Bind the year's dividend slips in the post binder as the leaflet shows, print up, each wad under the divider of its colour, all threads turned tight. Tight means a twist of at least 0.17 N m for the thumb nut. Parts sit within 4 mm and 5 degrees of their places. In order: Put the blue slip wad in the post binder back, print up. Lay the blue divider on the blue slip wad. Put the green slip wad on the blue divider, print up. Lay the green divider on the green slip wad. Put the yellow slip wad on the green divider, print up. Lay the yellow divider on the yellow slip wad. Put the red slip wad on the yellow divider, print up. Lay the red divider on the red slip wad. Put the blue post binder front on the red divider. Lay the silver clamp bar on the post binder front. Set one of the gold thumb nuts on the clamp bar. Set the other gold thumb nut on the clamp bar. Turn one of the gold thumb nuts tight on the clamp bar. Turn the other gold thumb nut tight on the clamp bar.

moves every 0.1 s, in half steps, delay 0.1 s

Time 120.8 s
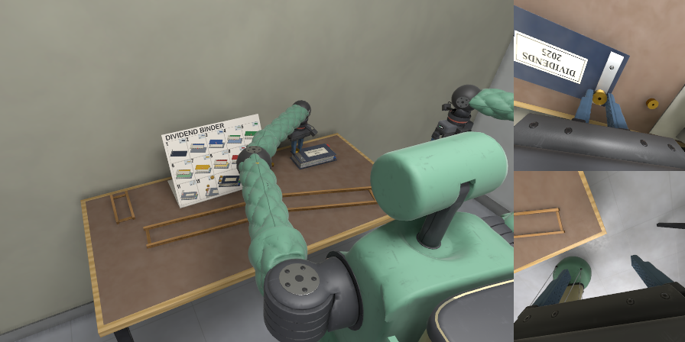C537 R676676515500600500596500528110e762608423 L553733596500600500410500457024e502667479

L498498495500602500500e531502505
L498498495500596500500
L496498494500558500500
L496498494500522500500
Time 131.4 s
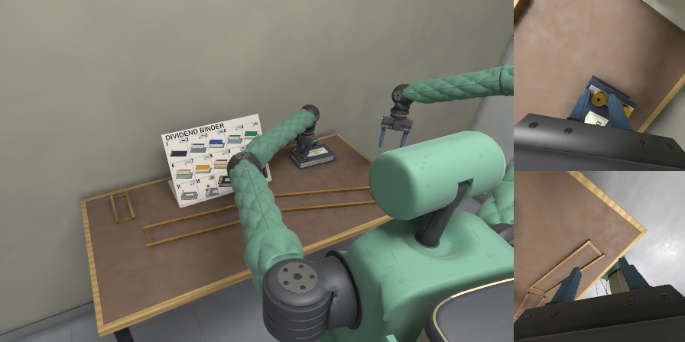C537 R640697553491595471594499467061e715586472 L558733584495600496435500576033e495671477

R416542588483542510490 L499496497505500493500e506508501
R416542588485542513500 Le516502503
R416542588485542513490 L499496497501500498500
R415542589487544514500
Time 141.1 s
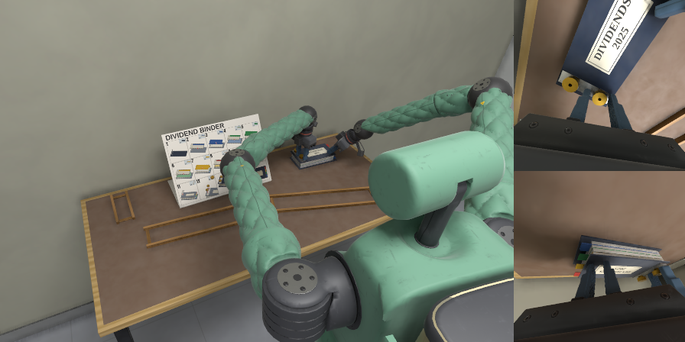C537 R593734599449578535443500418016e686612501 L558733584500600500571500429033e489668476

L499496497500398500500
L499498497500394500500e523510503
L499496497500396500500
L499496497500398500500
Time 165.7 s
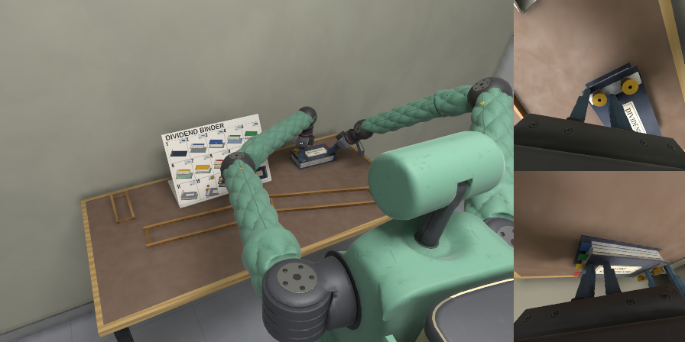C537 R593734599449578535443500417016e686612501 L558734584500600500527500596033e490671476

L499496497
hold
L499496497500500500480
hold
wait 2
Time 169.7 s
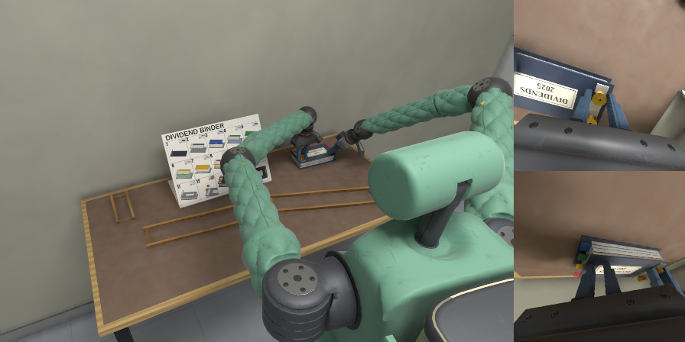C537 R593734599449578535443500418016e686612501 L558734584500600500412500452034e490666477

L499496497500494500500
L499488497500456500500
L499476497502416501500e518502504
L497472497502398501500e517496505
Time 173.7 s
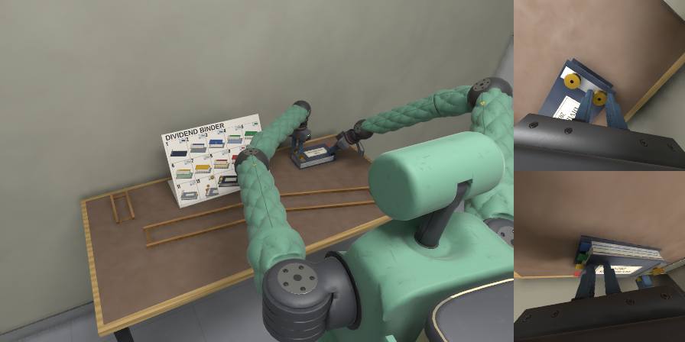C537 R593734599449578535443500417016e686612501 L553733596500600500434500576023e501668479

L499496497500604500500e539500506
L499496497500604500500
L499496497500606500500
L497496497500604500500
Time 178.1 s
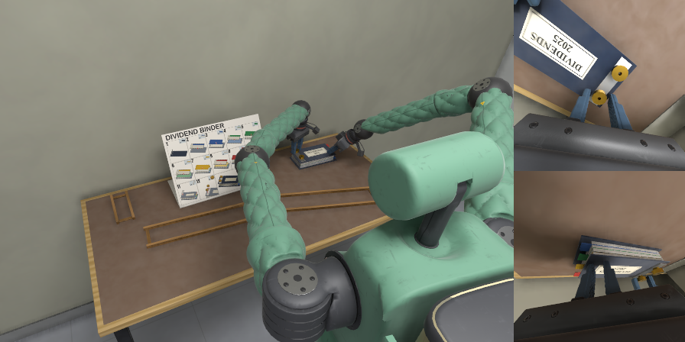C537 R593734599449578535444500417016e686612501 L553733596500600500431500427033e501666479

L499498497502394501500
L499494497502394501500
L500498496500394500500
L497498497498398499500e540512504
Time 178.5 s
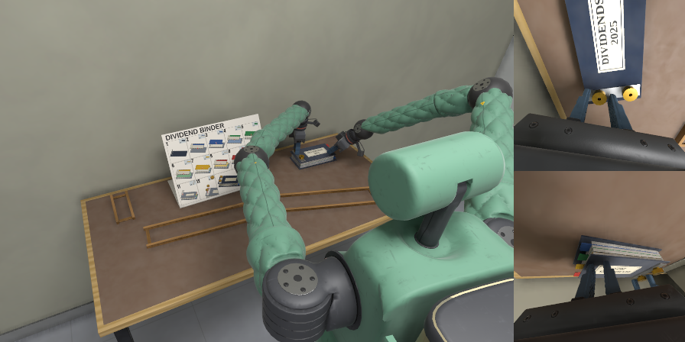C537 R593734599449578535444500417016e686613501 L553733596500600501514501401033e501666479

L500496496500398500500
L499494497500396500500e537506505
L500496496500394500500
L497496497500396500500
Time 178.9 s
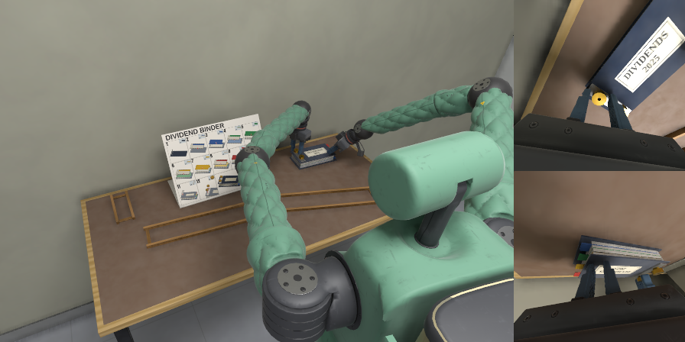C537 R593734599449578535444500417016e686612501 L553733596500600500579500439033e501666479

L497498497500394500500e535508504
L499496497500394500500
L501494498502396501500
L500498496500396500500
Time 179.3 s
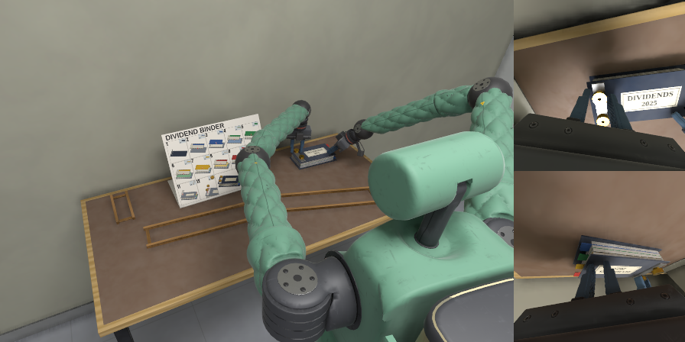C537 R593734599449578535444500417016e686612501 L553733596500600500599500514033e502666479

L498498495501396498500e529510504
L498498495500396500500
L499496497500396500500
L499498497500396500500e537510505
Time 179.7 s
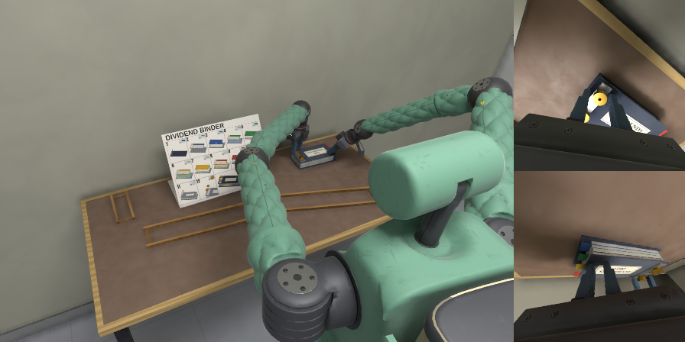C537 R593734599449578535444500417016e686612501 L553733595500600499560500580033e501667479

L499496497500396500500
L499494497502396501500
L500498496502396501500e530512502
L498498495500396500500
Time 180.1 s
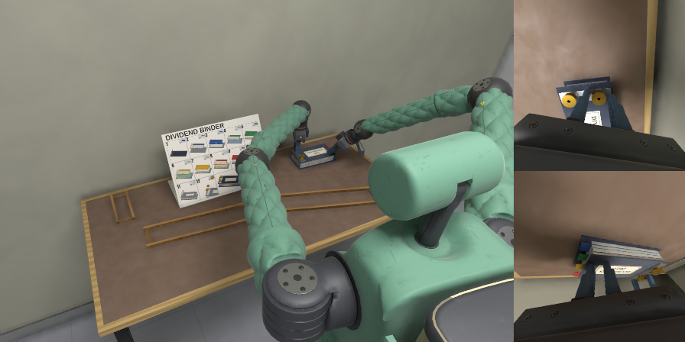C537 R593734599449578535444500417016e686612501 L553733596500600500486500599033e501668479

L498496495500394500500e534506506
L500498496500406500500
L499496497500444500500
L499496497500480500500
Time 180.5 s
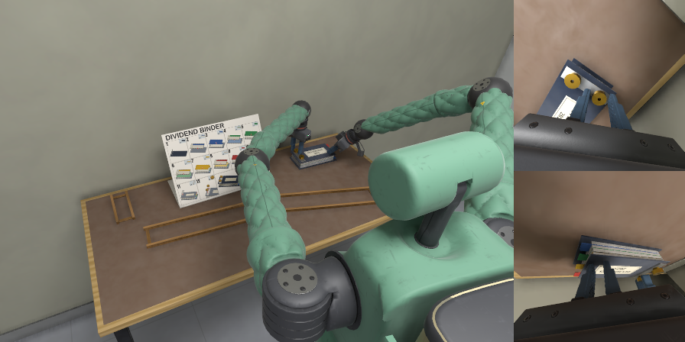C537 R593734599449578535444500417016e686612501 L553733596500600500424500565033e501668479

hold
hold
L498498495500500500486
hold
hold
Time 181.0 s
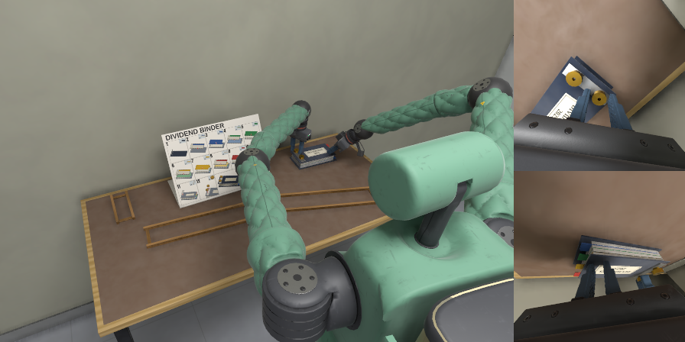C537 R593734599449578535444500417016e686612501 L553733595500600500422500562033e501668479

L499496497
L499496497501510498500
L499496497501548498492
L499496497500586500500e534502502
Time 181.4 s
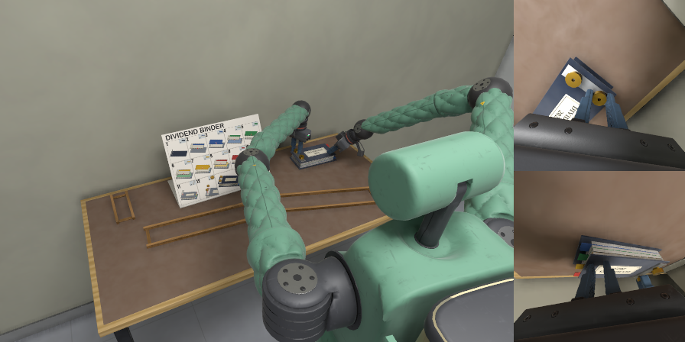C537 R593734599449578535444500417016e686612501 L553733595500600500427500568024e501669479

L499496497500604500500
L499496497500604500500
L500496496500604500500e533502504
L500496496500606500500
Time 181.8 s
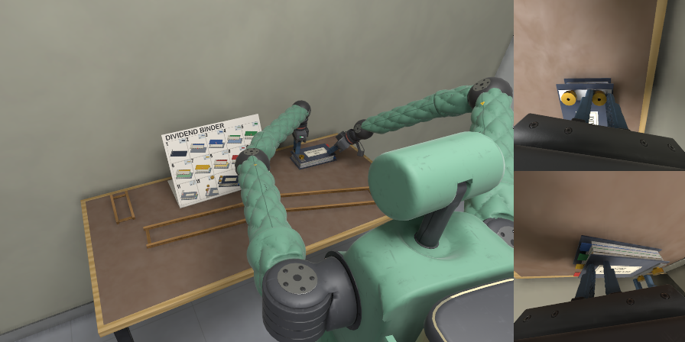C537 R593734599449578535444500417016e686613501 L553733596500600500494500600024e501668479

L500496496500606500500
L500496496500604500500
L500496496500604500500e534500506
L500496496500604500500
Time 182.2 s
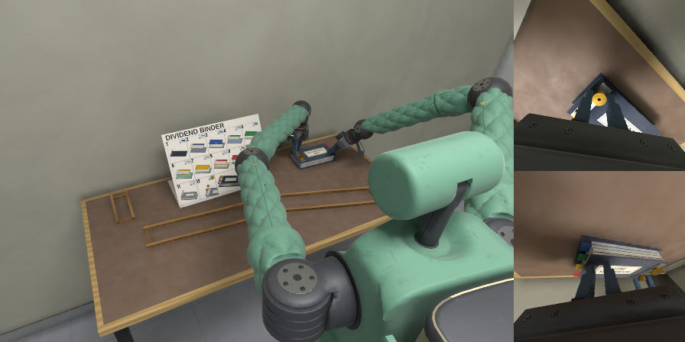C537 R593734599449578535444500417016e686612501 L553733596499600500559500580024e501668479

L500496496500604500500
L500496496498604499500
L498496495498604499500e537504505
L498496495500604500500
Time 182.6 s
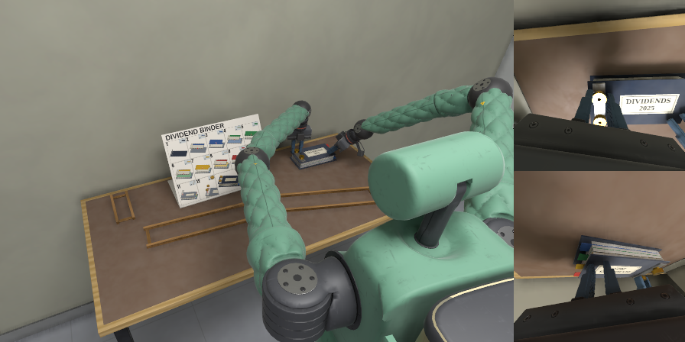C537 R593734599449578535444500417016e686613501 L553733596500600500600500505024e501667479

L497496497500606500500
L497496497500604500500e536506507
L497496497500606500500
L497496497500604500500
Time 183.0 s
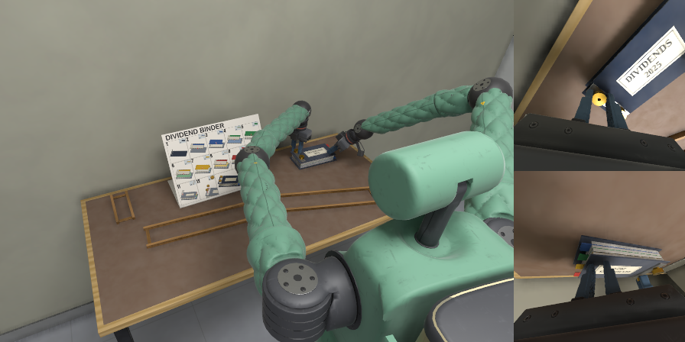C537 R593734599449578535444500417016e686613501 L553733596500600500574500433024e501666479

L497496497500606500500e536506507
L497496497500604500500
L497496497500606500500
L497496497500604500500e536506507
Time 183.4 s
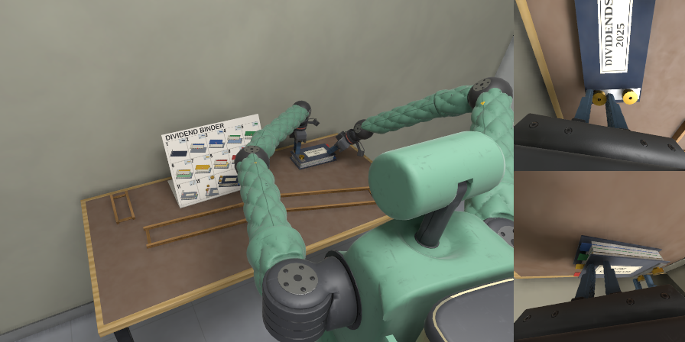C537 R593734599449578535444500417016e686613501 L553733595500600500504500400024e501666479

L497496497500604500500
L496496498500606500500
L496496498500606500500
L497496497500606500500e535504504
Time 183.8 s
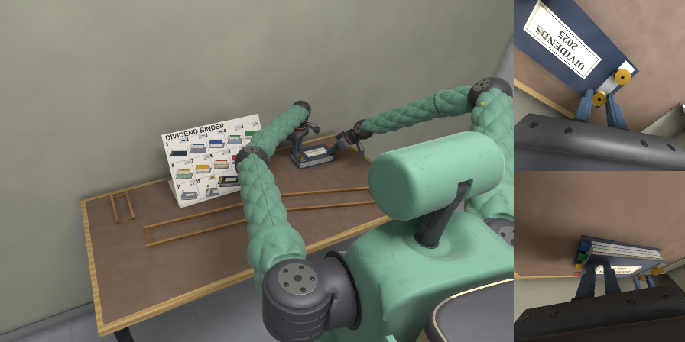C537 R593734599449578535444500417016e686613501 L553733595500600500432500427024e501666479

L497496497500606500500
L497496497500604500500
L499496497502606501500e534506506
L499496497500594500500
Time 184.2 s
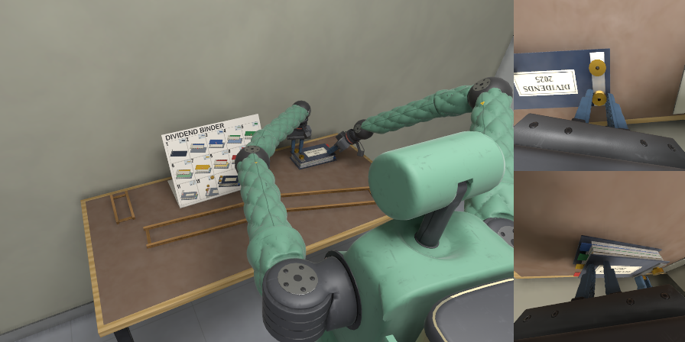C537 R593734599449578535443500418016e686612501 L553733595500600500400500498024e501666479

L499496497500556500500
hold
hold
L499496497501500498510
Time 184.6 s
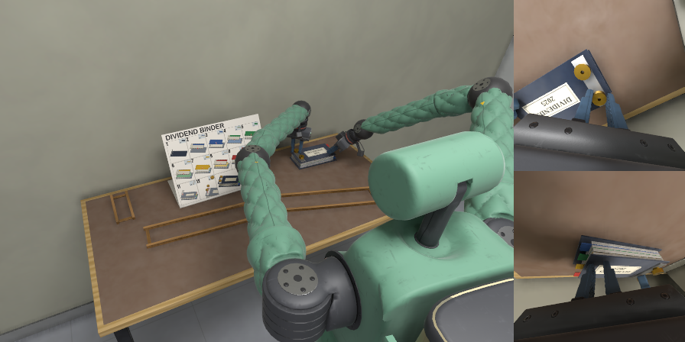C537 R593734599449578535443500418016e686612501 L553733596500600499405500532024e501666479

L499496497501500498509
hold
hold
hold
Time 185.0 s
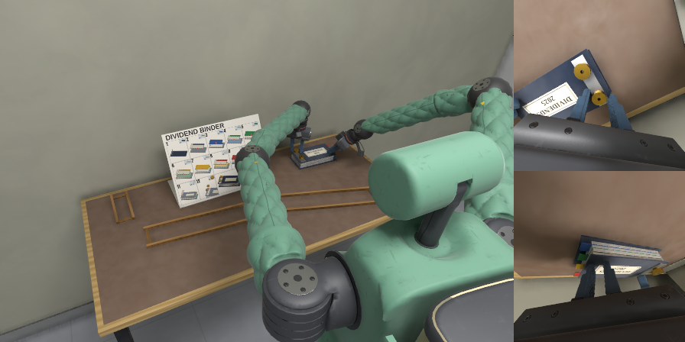C537 R593734599449578535443500418016e686612501 L553733596500600500405500532033e501666479

L500498496500472500500
L500498496500430500500
L500496496500404500500e531506503
L497496497502396501500
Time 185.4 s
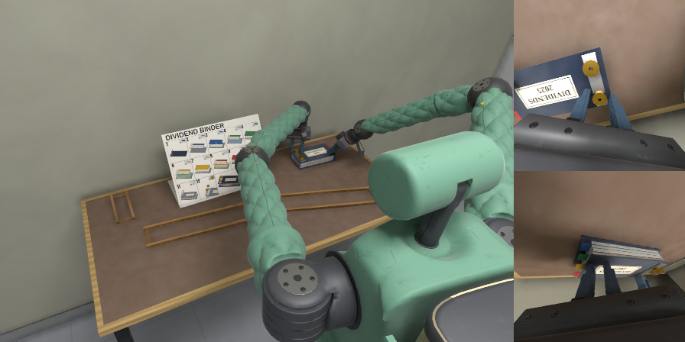C537 R593734599449578535443500418016e686612501 L553734595501600500400501498033e501666479

L497494497502396501500
L499498497500396500500e536512503
L499498497498396499500
L500496496500396500500
